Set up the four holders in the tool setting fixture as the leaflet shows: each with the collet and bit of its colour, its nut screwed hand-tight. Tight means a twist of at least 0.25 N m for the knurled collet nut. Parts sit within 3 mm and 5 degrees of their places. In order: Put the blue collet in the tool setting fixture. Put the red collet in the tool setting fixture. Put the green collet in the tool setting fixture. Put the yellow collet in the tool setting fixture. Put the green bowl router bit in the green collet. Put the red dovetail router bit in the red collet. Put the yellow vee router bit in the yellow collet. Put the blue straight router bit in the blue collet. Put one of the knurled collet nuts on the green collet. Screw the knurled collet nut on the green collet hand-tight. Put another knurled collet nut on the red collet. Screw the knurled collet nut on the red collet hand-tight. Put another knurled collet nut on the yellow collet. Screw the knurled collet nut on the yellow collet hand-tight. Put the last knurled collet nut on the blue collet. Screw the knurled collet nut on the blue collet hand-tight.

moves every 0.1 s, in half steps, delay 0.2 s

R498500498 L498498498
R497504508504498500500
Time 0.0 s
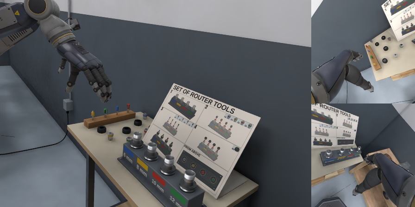C519 R459550405501600503597499477096t515488623i521606624m504606625r487607622l472604602e363533400 L420557493500600500430500429096t515512623i521394624m504394625r487393622l472396602e350554443

R496512522510492499500
R495522538518486501500
R492530553524482500500 L500500498
R492532559526480500500
R492534561528480500500
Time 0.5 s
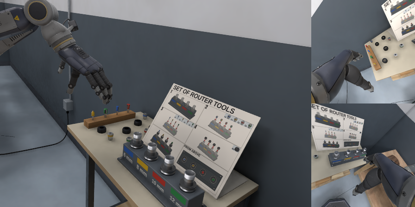C519 R458555414500599515599502486096t515488623i521606624m504606625r487607622l472604602e361534395 L420557493500600500430500429096t515512623i521394624m504394625r487393622l472396602e350554443

R492530555526484500500
R493522543520488501500
R496514524512492501500
hold
R500500500502498500500
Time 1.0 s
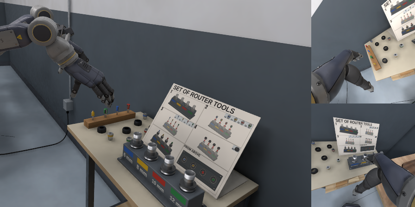C519 R456562428496594534600504501096t515488623i521606624m504606625r487607622l472604602e361537389 L420557493500600500430500429096t515512623i521394624m504394625r487393622l472396602e350554443

hold
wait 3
R498498498
R498498496
hold
hold
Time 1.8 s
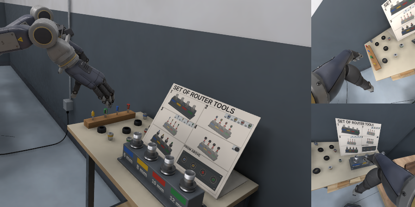C519 R456562428496594534600504502096t515488623i521606624m504606625r487607622l472604602e361537389 L420557493500600500430500429096t515512623i521394624m504394625r487393622l472396602e350554443

hold
Re507514485
R498500498e524536464
Re535548454
Re543550451
Re547546451
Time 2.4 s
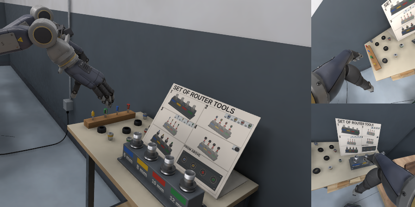C519 R456562428496594534600504502096t515488623i521606624m504606625r487607622l472604602e365543382 L420557493500600500430500429096t515512623i521394624m504394625r487393622l472396602e350554443

Re551542452
Re549536459
Re534524474
hold
hold
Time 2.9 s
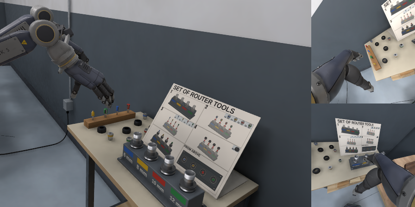C519 R456562428496594534600504501096t515488623i521606624m504606625r487607622l472604602e376553370 L420557493500600500430500429096t515512623i521394624m504394625r487393622l472396602e350554443

L498498498
B506504495
B516511485
B527518475
B536524466
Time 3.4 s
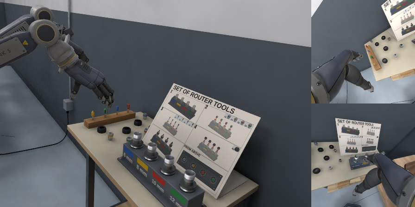C519 R457562428496594535600504500096t515488623i521606624m504606625r487607622l472604602e377553374 L422557493500600500429500429096t515512623i521394624m504394625r487393622l472396602e352554446

B544530460
B549533455
B551533453
B550533453
B547531455
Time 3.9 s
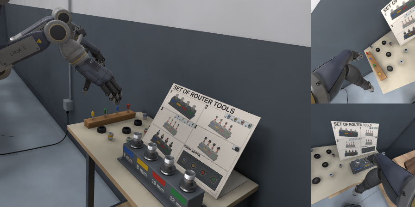C519 R464562441501594535599504486096t515488623i521606624m504606625r487607622l472604602e377553400 L439557511500600500420500440096t515512623i521394624m504394625r487393622l472396602e364554475

B542527460
B534523468
B524517478
B513509487
hold
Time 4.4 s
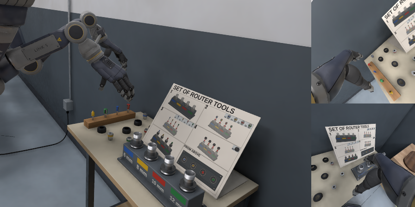C519 R473562452506594534596504471096t515488623i521606624m504606625r487607622l472604602e380553422 L459557525500600499412500453096t515512623i521394624m504394625r487393622l472396602e377554498

hold
hold
hold
hold
hold
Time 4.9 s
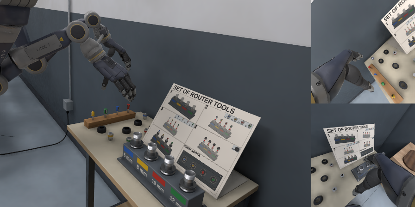C519 R474562451507594534595504470096t515488623i521606624m504606625r487607622l472604602e380553423 L460557524500600500411500454096t515512623i521394624m504394625r487393622l472396602e378554499

hold
hold
hold
hold
R498504500 L500502500
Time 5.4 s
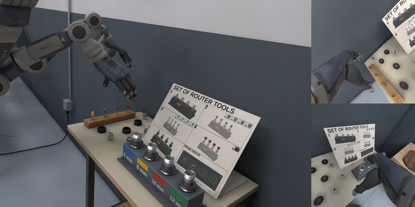C519 R474562452507594534595504470096t515488623i521606624m504606625r487607622l472604602e380553423 L461557525500600500411500454096t515512623i521394624m504394625r487393622l472396602e378554499

R500516500e502516500 L500516502e502514500
R498530500e504534500 L498532500e500532500
R498544498e498542500 L496544498e498542500
R498550498e492538503 L498548498e496544500
R498548498e494538502 L498546498e498544500
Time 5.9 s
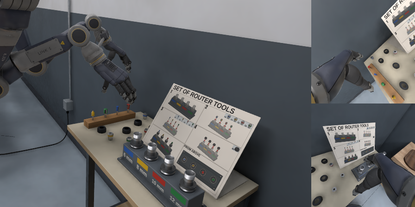C519 R474567452507594534595504470096t515488623i521606624m504606625r487607622l472604602e380559423 L461562525500600500411500454096t515512623i521394624m504394625r487393622l472396602e378560499

R498540498e502542498 L498540498e500540500
R498536498e506542498 L498534498e502538500
R498526498e512546499 L498526498e508536501
Re512530501 Le508520503
hold
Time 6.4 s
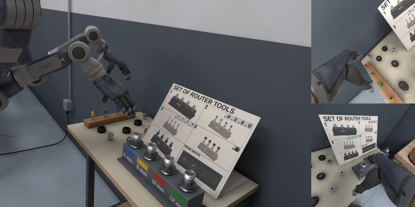C519 R474579452506594534595504470096t515488623i521606624m504606625r487607622l472604602e380570423 L461574525500600500411500454096t515512623i521394624m504394625r487393622l472396602e378571499

hold
hold
hold
hold
Ri499500500m500491500r500498500 L500500500
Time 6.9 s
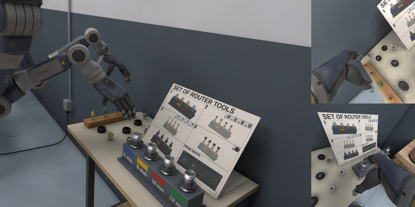C519 R474579452507594534595504470096t515488623i521606624m504606625r487607622l472604602e381571423 L460575525500600500411500454096t515512623i521394624m504394625r487393622l472396602e378572499

Ri497500500m500470494r500475500l501490505
Ri495500500m501448474r501445484l504460505
R498500498i495500500m502451454r502442458l507438483
Rm502472458r502464447l506450456
Rr501489464l503478457
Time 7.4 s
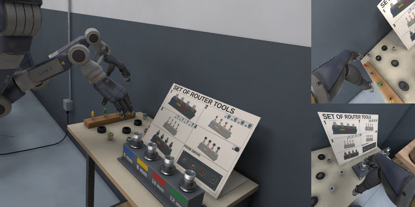C519 R474580452507594534595504470080t515488623i517605624m505561608r488562613l475575609e381571423 L461575525500600500411500454096t515512623i521394624m504394625r487393622l472396602e378572500

Rr501499486l500499478
Rr500501497l500500494
Rr500500498l501500498
Rl501500498
hold
Rl500500498
hold
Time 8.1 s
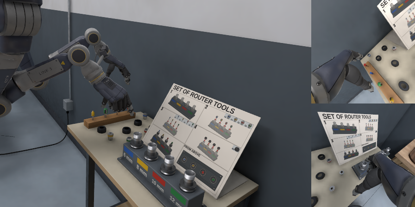C519 R474580452507594534595504470072t515488623i515605624m506544575r490540566l479539561e380571423 L461575525500600500411500454096t515512623i521394624m504394625r487393622l472396602e378572500

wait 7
R503506518e499496514 L478498507
R509516540502498500500e494488532 L455498519
R514524563508492497500e485476551 L430500533
R520530581514488495500t500504501i500491502e482470559 L411500542
R522534591516486493500t500512502i500483502e499484540 L401500547
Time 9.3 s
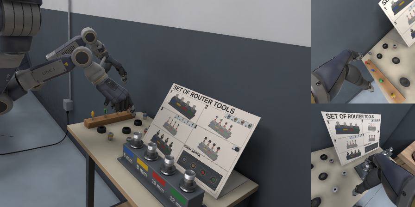C519 R476583460506593536596505473072t515488623i515605624m506544575r490540566l479539560e379568429 L452575529500600500411500454096t515512623i521394624m504394625r487393622l472396602e373574499

R526536592518486493500t500511501i500484501 L401500547
R528536592518486495500t500512500i500489500 L401498545
R526538594518486495500t500510500i500489500 L401498545
R526538594520486495500t500511500i500488500 L403500545
R526538594520486495500t500512500i500490500 L401500545
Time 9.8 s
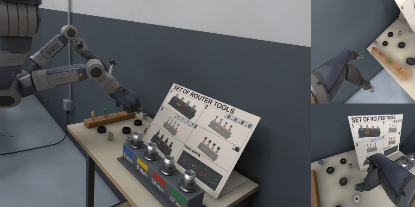C519 R484593487504586551599503487044t515504625i515584626m506544575r490540566l479539560e384567437 L425575543501600500411501454096t515512623i521394624m504394625r487393622l472396602e360578497

R526538592518486497500t500510500 L401500547
R526538592518486497500t500499500 L401500547
R528538594520486497500t500506499i501491498m500500498r500500499l500501498 L403500545
R530540594520486499500t500502500i500500499m500500499r500500501l500500499 L409500542
R532540592520486499500t500505500i500502500r500500501 L426498533
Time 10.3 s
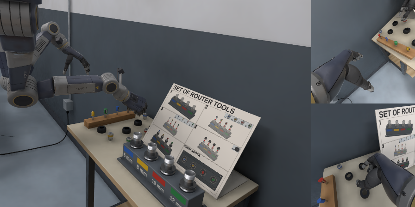C519 R491603514498577564600502501028t515514625i515572625m506544574r490540565l479539560e396568444 L398575556501600500411501454096t515512623i521394624m504394625r487393622l472396602e356579497

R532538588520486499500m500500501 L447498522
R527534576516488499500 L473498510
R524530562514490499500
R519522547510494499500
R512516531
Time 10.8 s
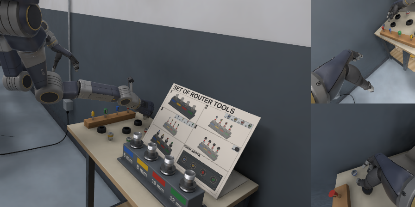C519 R499612538490566575599500514024t515519625i515574625m506544574r490540566l478539559e415565451 L386575562500600500411500454096t515512623i521394624m504394625r487393622l472396602e356578500

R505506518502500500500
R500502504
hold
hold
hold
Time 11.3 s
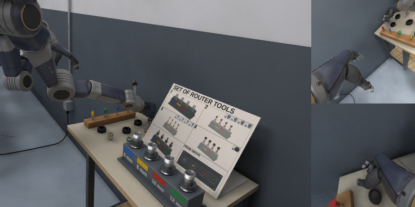C519 R501615542489564576599500515024t515519625i515574625m506544574r490540566l478539559e421563453 L386575561500600500411500454096t515512623i521394624m504394625r487393622l472396602e356578500

hold
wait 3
R498496494492494499500
R497494490484486497500
R497492490480480495500
R497494490476476494500 L500498496
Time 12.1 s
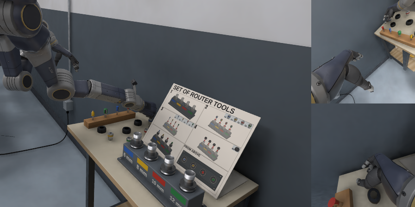C519 R500615541486569571598500519024t515519625i515574625m506544574r490540566l478539559e421562454 L386575561500600500411500454096t515512623i521394624m504394625r487393622l472396602e356578500

R499494492473476492500
R500494494473474490500
R498494494473474490500
R498494494473476488500
R498496496475476488500
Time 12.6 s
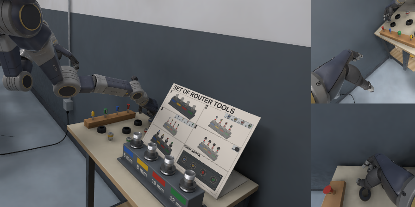C519 R500614539478585548591500542024t515519625i515574625m506544574r490540566l478539559e426559456 L386575561500600500411500454096t515512623i521394624m504394625r487393622l472396602e356578500

R498496496477474486500
R500496496477474484500
R500496496477476484500
R498498496477476484500e511484511
R498498496479474481500
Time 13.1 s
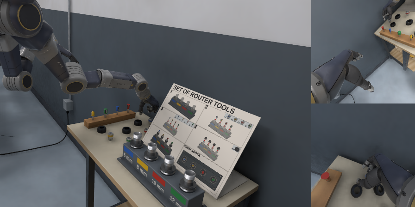C519 R500614537483596521578500562024t515519625i515574625m506544574r490540566l478539559e431556458 L386575561500600500411500454096t515512623i521394624m504394625r487393622l472396602e356578500

R498496496481474479500
R500496496483476479500
R498498496483476479500
R498498496482476477500
R498498496484474477500
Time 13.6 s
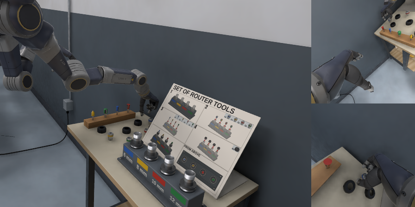C519 R500614536500600500561500579024t515519625i515574625m506544574r490540566l478539559e432554459 L386575561500600500411500454096t515512623i521394624m504394625r487393622l472396602e356578500

R498500494486474477500
R498500494486476475500
R496500494488476473500
R495500492490474475500
R497500492490474475500
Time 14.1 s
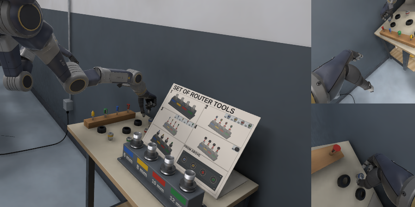C519 R501614535525596489541500591024t515519625i515574625m506544574r490540566l478539559e429557457 L386575561500600500411500454096t515512623i521394624m504394625r487393622l472396602e356578500

R497500492492476472500
R495502490492476472500
R497502490494474472500
R497502492496474472500
R497502492496476472500
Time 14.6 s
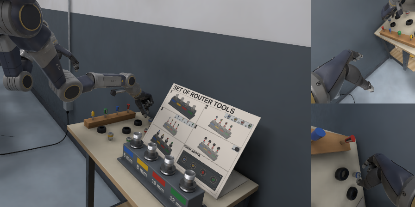C519 R501614534551586491517500598024t515519625i515574625m506544574r490540566l478539559e425564451 L386575561500600500411500454096t515512623i521394624m504394625r487393622l472396602e356578500

R497502490498476472500
R499504490500476472500
R499504490502476472500
R499502490502478476500
R499504490503482482500
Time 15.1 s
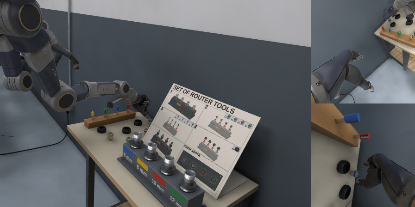C519 R502615532573568504494500600024t515519625i515574625m506544574r490540566l478539559e423570441 L386575561500600500411500454096t515512623i521394624m504394625r487393622l472396602e356578500

R502500494501490490500
R500500496
R500498498
hold
hold
hold
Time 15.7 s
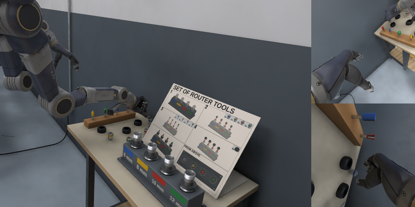C519 R502615531578562511486500599024t515519625i515574625m506544574r490540566l478539559e424572437 L386575561500600500411500454096t515512623i521394624m504394625r487393622l472396602e356578500

hold
R502498498
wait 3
R504506500
R508516499
R512522501
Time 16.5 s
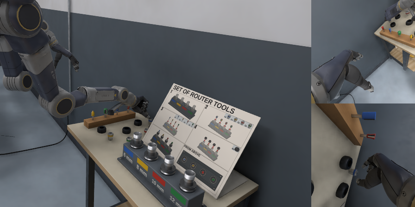C519 R503616532578562511486500599024t515519625i515574625m506544574r490540566l478539559e424572437 L386575561500600500411500454096t515512623i521394624m504394625r487393622l472396602e356578500

R514524503
R514520501
R512518499
R506510500
hold
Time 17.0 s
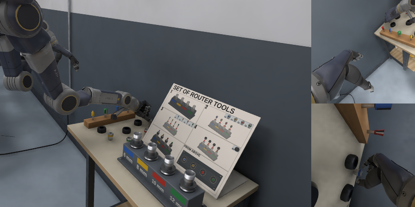C519 R506622533578562511486500599024t515519625i515574625m506544574r490540566l478539559e428570440 L386575561500600500411500454096t515512623i521394624m504394625r487393622l472396602e356578500

hold
Rt500505500i500497500
Rt500506500i500496500
Ri500496500
Rt500505500i500496500
Rt500505500i500496500
